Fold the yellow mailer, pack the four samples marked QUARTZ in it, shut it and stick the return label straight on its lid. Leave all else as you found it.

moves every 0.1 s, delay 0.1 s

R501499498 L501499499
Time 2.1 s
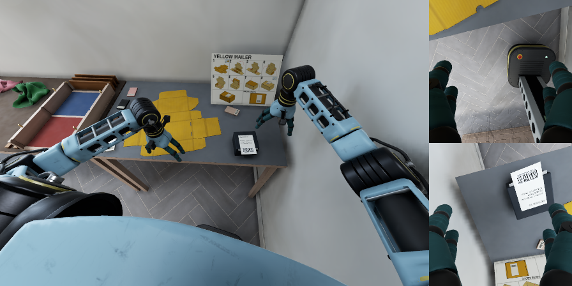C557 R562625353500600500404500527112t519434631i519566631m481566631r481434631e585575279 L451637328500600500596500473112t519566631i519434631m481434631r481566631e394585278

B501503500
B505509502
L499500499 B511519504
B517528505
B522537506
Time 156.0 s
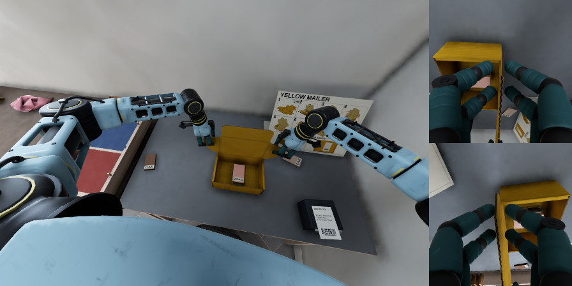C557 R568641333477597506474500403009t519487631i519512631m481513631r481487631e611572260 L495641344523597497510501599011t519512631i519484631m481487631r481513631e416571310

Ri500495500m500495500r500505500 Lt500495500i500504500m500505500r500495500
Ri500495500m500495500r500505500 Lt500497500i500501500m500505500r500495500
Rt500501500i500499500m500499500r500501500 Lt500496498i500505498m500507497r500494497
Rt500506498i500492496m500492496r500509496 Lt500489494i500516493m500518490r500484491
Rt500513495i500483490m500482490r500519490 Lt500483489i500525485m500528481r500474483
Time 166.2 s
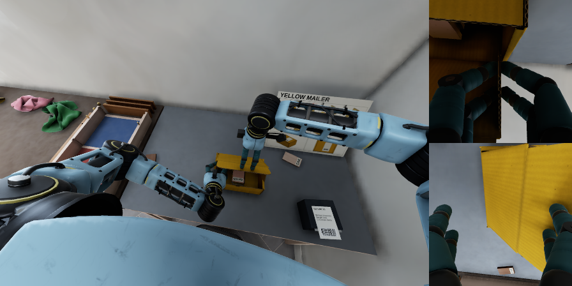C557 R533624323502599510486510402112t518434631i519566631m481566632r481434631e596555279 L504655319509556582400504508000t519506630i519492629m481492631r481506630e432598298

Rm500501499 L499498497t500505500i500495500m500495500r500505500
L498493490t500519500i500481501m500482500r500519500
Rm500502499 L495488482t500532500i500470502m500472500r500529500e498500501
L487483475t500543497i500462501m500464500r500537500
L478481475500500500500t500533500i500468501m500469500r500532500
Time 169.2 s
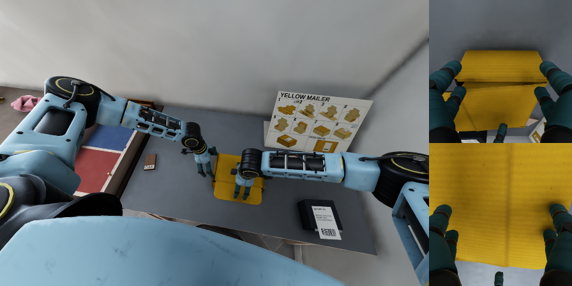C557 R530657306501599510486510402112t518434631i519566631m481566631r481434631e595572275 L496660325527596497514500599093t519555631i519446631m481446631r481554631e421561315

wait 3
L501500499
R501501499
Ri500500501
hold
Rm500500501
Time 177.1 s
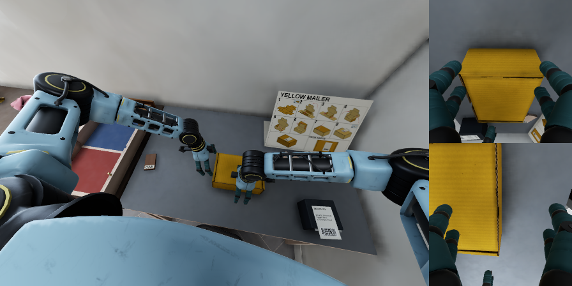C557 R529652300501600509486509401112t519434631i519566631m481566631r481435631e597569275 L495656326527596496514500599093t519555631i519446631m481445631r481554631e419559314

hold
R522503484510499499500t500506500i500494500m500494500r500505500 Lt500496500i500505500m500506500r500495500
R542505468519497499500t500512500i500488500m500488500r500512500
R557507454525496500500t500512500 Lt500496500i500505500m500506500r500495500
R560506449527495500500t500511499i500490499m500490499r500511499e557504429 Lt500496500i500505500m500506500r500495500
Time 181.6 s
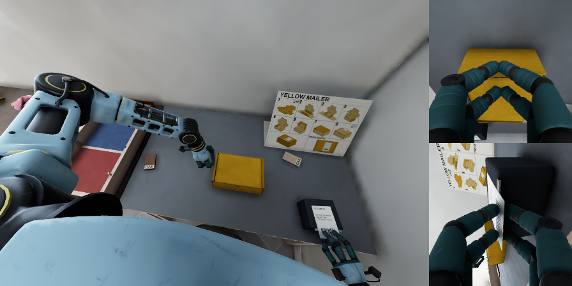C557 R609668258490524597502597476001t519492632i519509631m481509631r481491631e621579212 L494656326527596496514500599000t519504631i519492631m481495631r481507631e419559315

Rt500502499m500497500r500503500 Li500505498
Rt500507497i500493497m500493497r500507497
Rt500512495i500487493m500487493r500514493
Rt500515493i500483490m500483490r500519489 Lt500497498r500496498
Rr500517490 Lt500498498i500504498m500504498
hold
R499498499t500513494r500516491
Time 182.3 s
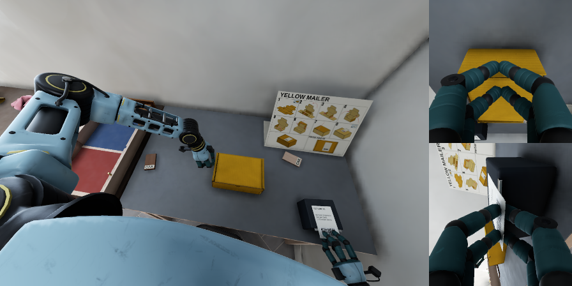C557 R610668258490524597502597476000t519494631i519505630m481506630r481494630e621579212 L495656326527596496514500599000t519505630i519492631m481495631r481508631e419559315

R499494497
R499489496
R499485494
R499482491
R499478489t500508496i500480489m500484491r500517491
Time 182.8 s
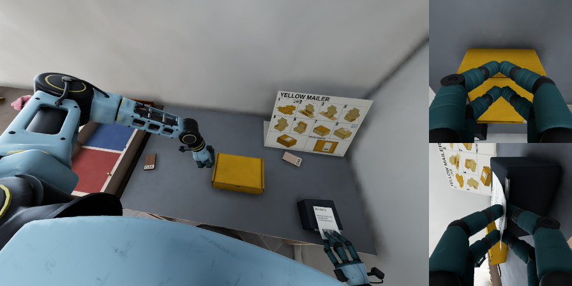C557 R609665257490524597502597476000t519498630i519509631m481505630r481494630e622576210 L494656326527596496514500599000t519505630i519492631m481495631r481508631e418559314

R498476488i500478488
R498475488 Lt500498499
R499475486
R499474482
R498474476
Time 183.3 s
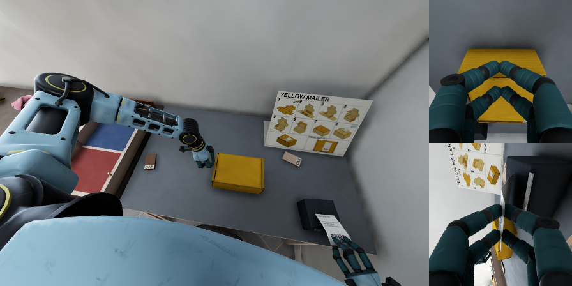C557 R609655252490524596502597476000t519496630i519507631m481505630r481494630e625567206 L494656326527596496514500599000t519505630i519492630m481495631r481508631e418559315

R497473472 L499499499m500503498
R498478475 Lr500497498
R499486485
hold
Li500503499
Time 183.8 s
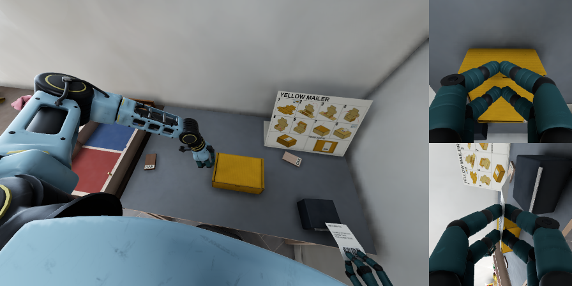C557 R609646243490524597502597476000t519496630i519507631m481505630r481494630e625558202 L495656327527596496514500599000t519505630i519492630m481495630r481508630e419559315

hold
hold
R479499517 L519484511501500508500
R460498536501501500500 L539469522503500515500
R446497551501502500500 L552460529503500519500
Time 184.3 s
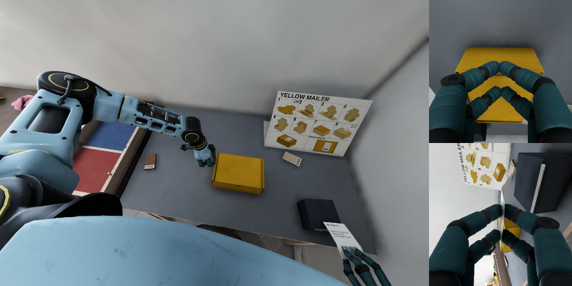C557 R606646246490524597502597476000t519496630i519507631m481505630r481494630e626558202 L498654329523597497514500599000t519505630i519492631m481495630r481508630e420559316

R444498555500503500500 L550462526503500519500
R442497555 L538470519502500514500
R440496555500502500500 L524479511502500509500
R439495554500502500500e495536527 L511489505
R439495555500502500500 L502495502501500502500
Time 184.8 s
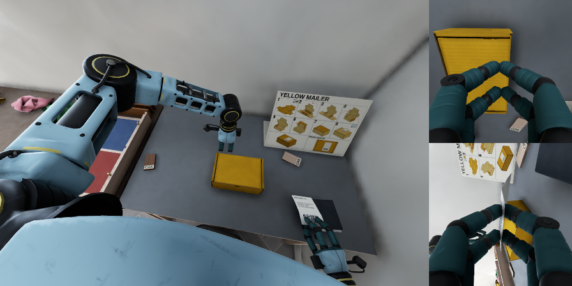C557 R579645271495523597501597477000t519496630i519507631m481505630r481494630e624569209 L514640338500600500514500599000t519505630i519492631m481495630r481508630e446553321

R439496555 L499499501
R441497555500501500500
R442497554500502500500
R442497554500502500500 L501500498
R441497553499502500500e465541545 L512503496499500500500
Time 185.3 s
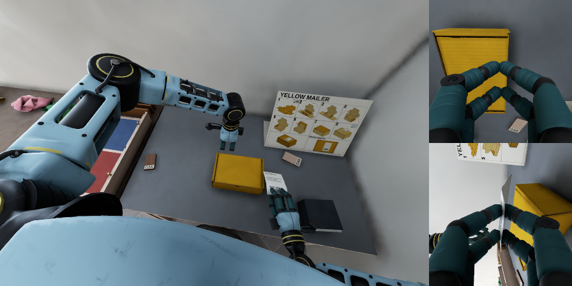C557 R556644292498523597501597477000t519496630i519507631m481505630r481494630e619585221 L515640338499600500514500599000t519505630i519492631m481495630r481508630e447553321

R443498552499502500500 L525507493497500500500
R450501545499502500500t500508496i500479487 L535511491496500500500
R460507536 L538512490495500500500e540515492
R474514521500501500500 L536513490496500500500
R486521510 L532515490497500500500
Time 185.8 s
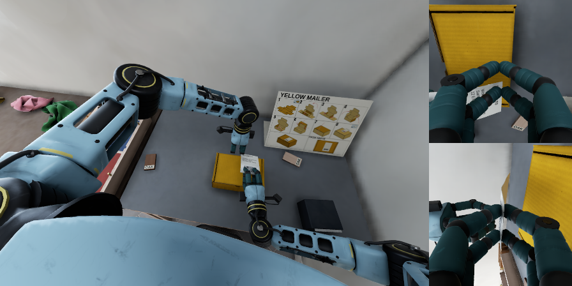C557 R534646313500524597500597476000t519496630i519507630m481505630r481494630e600602238 L528645335499600494514506599000t519505630i519492631m481495630r481508630e462558318

R493523501 L524520489498500500500
R497522498 L515524490
R499519498 L507528490
R499516499 L502530491500500500500
R499510499 L499527493
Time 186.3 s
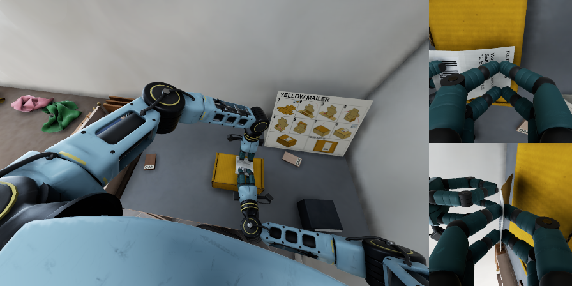C557 R532654313501523597500597477000t519496630i519507630m481505630r481494630e596605239 L535654332498600492514508599000t519505630i519492631m481495630r481508630e470565315

L498522495
L498517497
R500500499 L499513498
hold
L499503499
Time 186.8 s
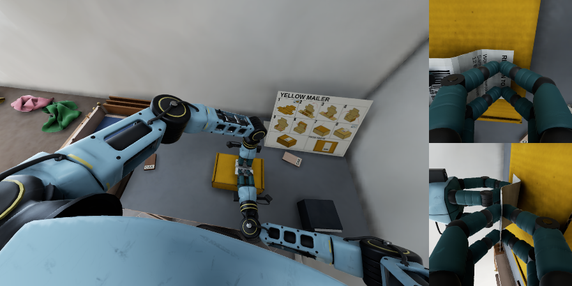C557 R532656313501524597500597476000t519496630i519507630m481505630r481494630e595605239 L535662330498600492514508599000t519505630i519492631m481495630r481507630e472571312

Lt500494497i500510495m500510495r500490496
Lt500489495i500517491m500517491r500484492
Lt500488494i500518490m500518490r500482491
hold
Rt500508497r500517490 Lt500489495i500518491
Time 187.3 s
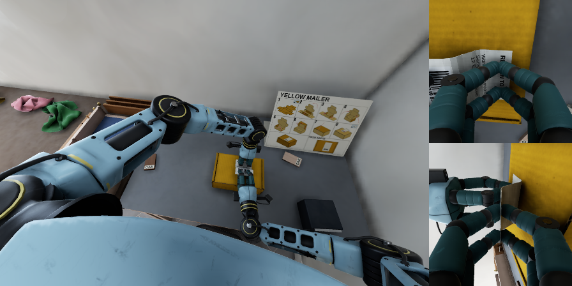C557 R533656313501524597500597476000t519496630i519507630m481505630r481494630e595605239 L535663331498600492514508599000t519503629i519493630m481496630r481506629e473571312

Lm500518491r500483492
R499499498
Lt500488495i500519491r500482492
hold
hold
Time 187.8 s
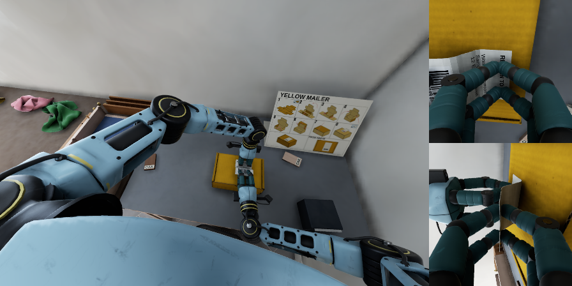C557 R533656313501524597500597476000t519495631i519507630m481505630r481494630e595605239 L535663331498600492514508599000t519503630i519492631m481495630r481506630e472571312

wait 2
R500499499t500504498i500489495m500492496r500509496
Rt500499500i500499500m500499500r500500499
R500499499500500500500t500498500i500502500m500502500r500498500
Rt500496500i500504500m500504500r500496500
Rt500489500i500510500m500511500r500490500
Rt500489500i500511500m500513500
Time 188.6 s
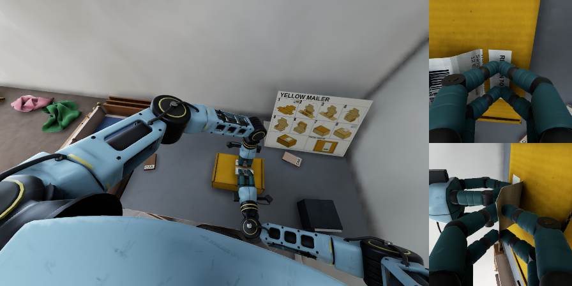C557 R533656313501524597500597476000t519493631i519509631m481507630r481492630e595605239 L535663331498600492514508599000t519503630i519492631m481495630r481506630e472571312

Rt500493500i500506500m500513500r500494500
Rm500510500
Rm500507501r500499501
hold
Rm500502501
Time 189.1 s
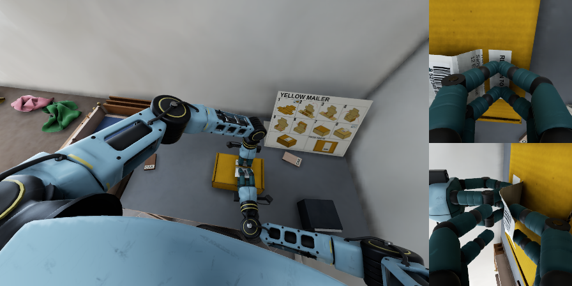C557 R533656313501524597500597476018t519483631i519518631m481522631r481483631e596605239 L535663331499600492514508599000t519503630i519492631m481495630r481506630e472571312

Rm500500501
R498499496m500499501
R497497490m500498500
R497495484m500497500
R498494480i500499500m500497500
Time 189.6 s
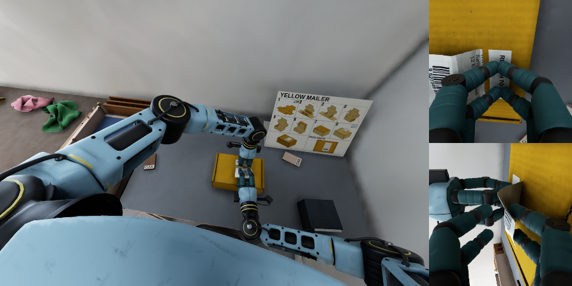C557 R532655311501524597500597476019t519483631i519518631m481521631r481483631e596605238 L535663331499600492514508599000t519503630i519492631m481495631r481506630e472571312

R501494478
R505492475m500497500e511495491
R513492474500499500500i500494499e518490490 L498502495501500500500
R524492477500498500500i500494498 L497502489503500499500e496494504
R535493482500496500500i500495499 L496502482504500499500
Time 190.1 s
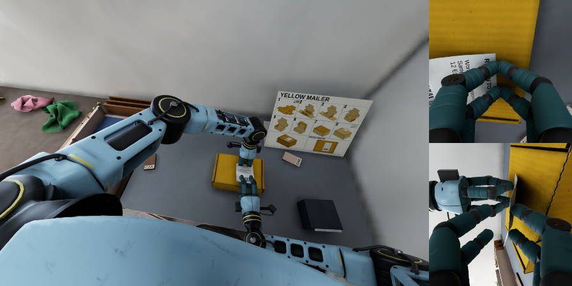C557 R534653303500524597500597476020t519483631i519519632m481518631r481483631e600604235 L535663330498600492514508599000t519503630i519492631m481495631r481506630e472571312

R542494486501495500500i500497499 L495502478505500499500
R547495487501494500500 L495502477504500500500
R548495487500494500500i500500499 L495501477503500500500
R540495490500495500500i500501500 L495501477502500500500
R524497494 L495501477502500500500
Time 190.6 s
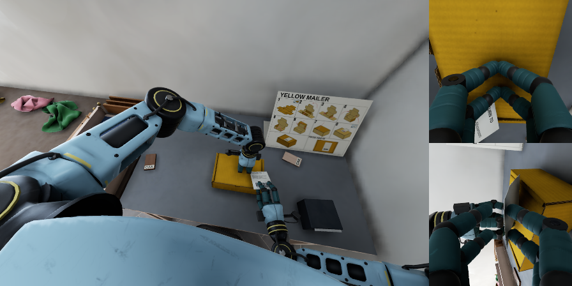C557 R552650296493524597501597476015t519483631i519514630m481517631r481483631e614591227 L534663323500600499514501599000t519503630i519492631m481495631r481506630e469568315

Ri500502501 L495501478
L495501478
L494501479
Ri500502500 L495501478e502497500
L496497482
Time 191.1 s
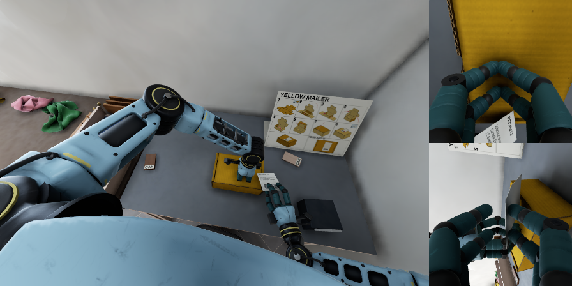C557 R558650295490524597502597476017t519483631i519516631m481517631r481483631e618586224 L533663314500600501514499599000t519503630i519492631m481495631r481506630e468566315

L497491488
L498484494
L498480498
L498482499
hold
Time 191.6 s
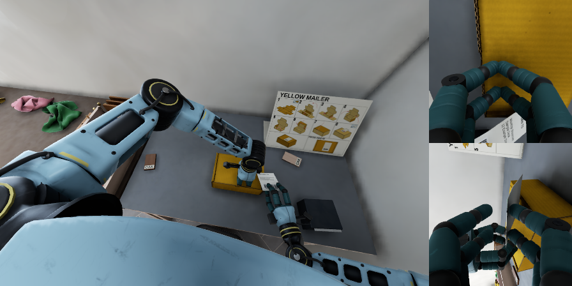C557 R558650295490524597502597476019t519483631i519518631m481517631r481483631e617586224 L532659309500600501514499599000t519503630i519492631m481495631r481506630e468563316

hold
L499499499
Lt500495497i500511495m500510495r500491496
Lt500499499i500504498m500504498r500498498
Lt500499499m500503498
Lt500499499
R498500499i500499500 Li500504498
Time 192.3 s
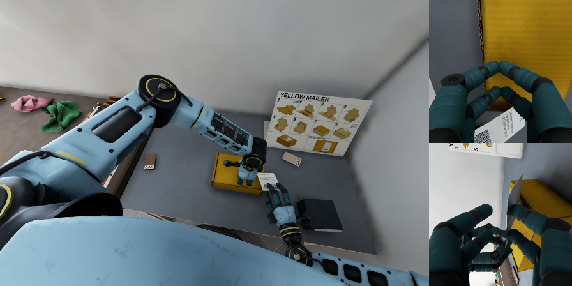C557 R558650295490524597502597476019t519483631i519518631m481517631r481483631e618586224 L532657309500600500514500599000t519504631i519492631m481495631r481507630e467562317

Lr500497499
hold
hold
R498496500t500504500i500495500m500495500r500506500 L491492514
R498494500 L483484528
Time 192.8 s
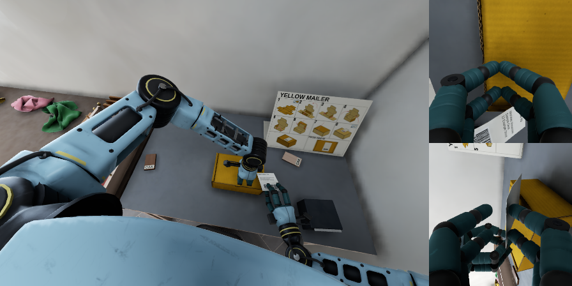C557 R558650295490524597502597476016t519484631i519516631m481517631r481483631e617587224 L531656310500600500514500599000t519505630i519492631m481495630r481508630e466561317

R498491500t500504500m500494500r500506500 L476477539
R498491500t500505500i500495500m500494500r500506500 L474476542i500503498e472482509
R497491500i500495500m500494500r500506500 L474476542
R495492502t500505500i500495500m500494500r500506500 L474476542
R490493506500501500500t500505500i500495500m500494500r500505500 L475475542
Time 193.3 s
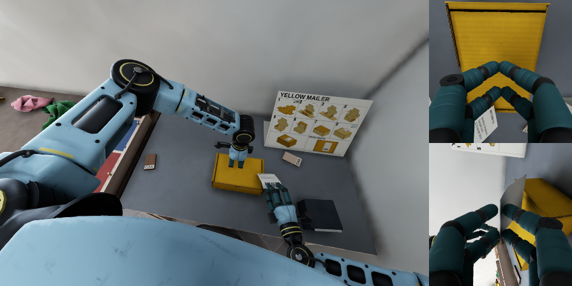C557 R557646295490524597502597476003t519490631i519510631m481509631r481492631e619585224 L522647326500600500514500599000t519505630i519492630m481495630r481508630e457555320

R483493512500502500500t500505500i500495500 L476477539
R474494518500503500500t500501499i500498499m500496498r500504498e486517520 L483484528
R467495523500504499500t500503497i500493496m500491495r500510495 L490492514
R463495528500505499500t500506496i500488493m500487492r500514492
R460496530500505500500m500486493r500514493
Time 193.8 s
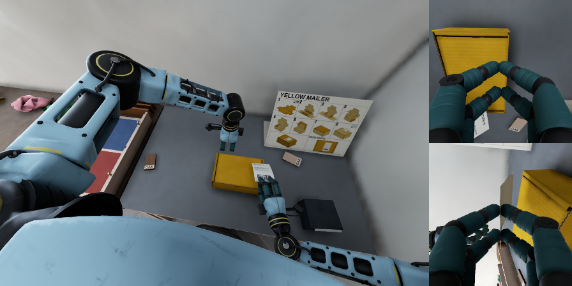C557 R547644303495524597501597476000t519493630i519506630m481506631r481494631e612592231 L515640338500600500514500599000t519505630i519491630m481495630r481508630e448551321

R458496530500505500500i500490495
R460496528500505500500i500491496m500487494
R471497519
R485498509
hold
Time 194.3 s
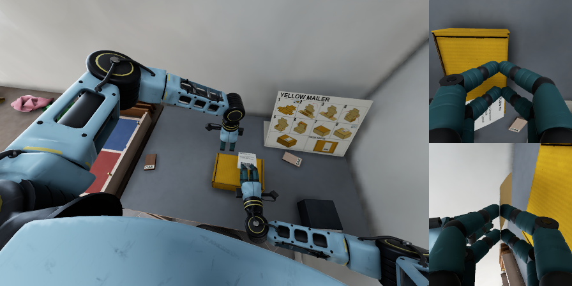C557 R533643313501524597500597476000t519493630i519506630m481506631r481494631e601601239 L515640338500600500514500599000t519505630i519491630m481495630r481508630e448551321

hold
hold
hold
hold
hold
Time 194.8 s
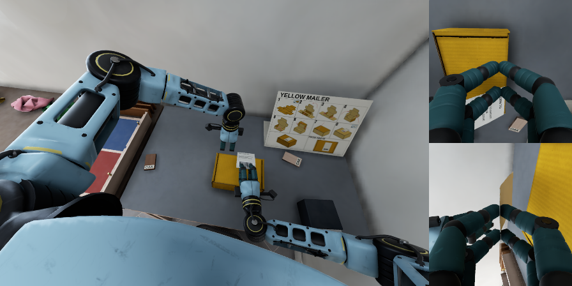C557 R532643314501524597500597476000t519493630i519506630m481506631r481494631e600602240 L515640338500600500514500599000t519505630i519491630m481495630r481508630e448551321

R500500500
Li500504499
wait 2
R500506498t500507497i500488494m500485492r500515492 L512503496498500500500
R499512498t500510496i500485493m500481490r500518490 L526507493497500500500
R499517497i500485492r500519489e495503503 L536511491496500501500
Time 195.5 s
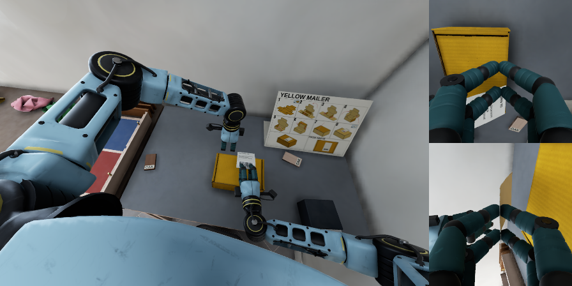C557 R533644314501524597500597476000t519494630i519506630m481506631r481495631e600602240 L517641338500600499514501599000t519505630i519492631m481495630r481508630e449552321

R500518497 L539512490496500501500
R500517497t500509495 L536514490496500501500e538516489
R500515498 L532515490496500500500e536516488
R499513498 L524519490
R499511498 L516523489
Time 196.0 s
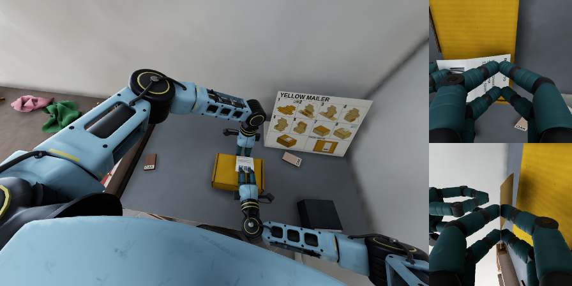C557 R532651313501524597500597476000t519494630i519505630m481506631r481495631e597603240 L532647334498600492514508599000t519505630i519492631m481495630r481508630e465559318

R499509498 L507527490
R499508499 L502528491
R499507499 L499526492500500500500
R499506499 L498522494
R499504499 L498517496
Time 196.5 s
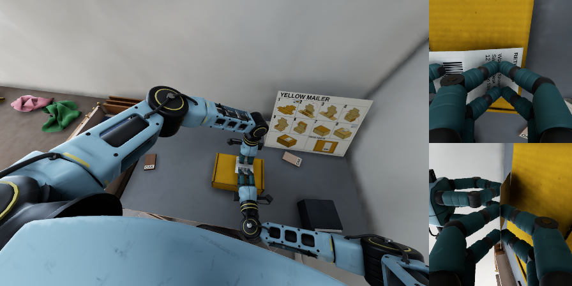C557 R533655313501524597500597476000t519494629i519505630m481506631r481495631e596605240 L535658330498600492514509599000t519505630i519492631m481495630r481508630e471567314

L498513498
L499510498
L499507499
L499506499
Lt500494497i500511495m500511495r500492496
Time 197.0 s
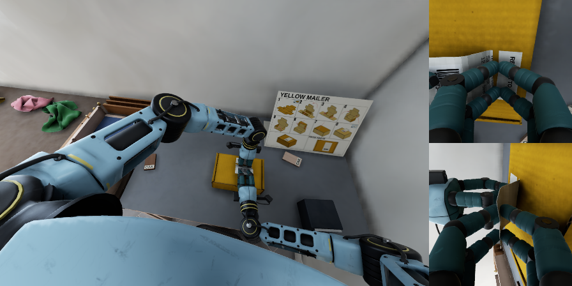C557 R533656313501524597500597476000t519494629i519506630m481506631r481495631e595605240 L535663330498600492514508599000t519504630i519491631m481493631r481506629e473570312

Lt500490495i500518491m500518491r500485493
Lt500489495i500519490m500519490r500484492
Lm500519490
hold
Lt500489495
Li500519490m500520490r500484492
hold
Rt500506498i500487494m500486493r500515493
Rt500502499i500496498m500495498r500505498 L498505499
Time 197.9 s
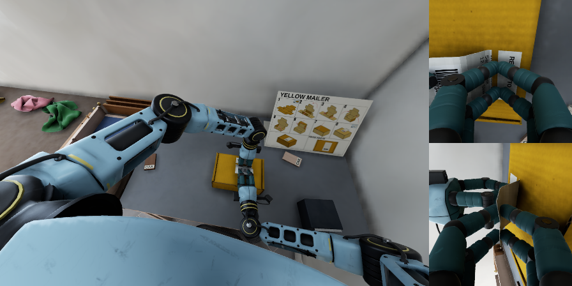C557 R533656313501524597500597476000t519494629i519506630m481505631r481494631e595605241 L535663330498600492515508599000t519503629i519492630m481494630r481505629e473571313

Rt500499500i500501500m500501500r500499500
Rt500497500i500503500m500503500r500497500
Rt500495500i500505500m500505500r500495500
Rt500490500i500510500m500511499r500489499
Rt500492501i500512501m500509500r500491500
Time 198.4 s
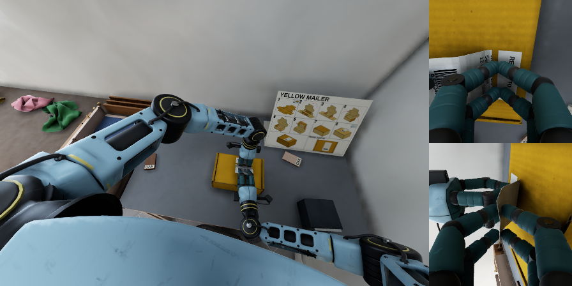C557 R533656313501524597500597476001t519491630i519508630m481508631r481491632e595605241 L535663331499600492515508599000t519503629i519492630m481494630r481505629e473571313

Ri500511501
Ri500508501r500498500
L498506498
R499501499
R499501496
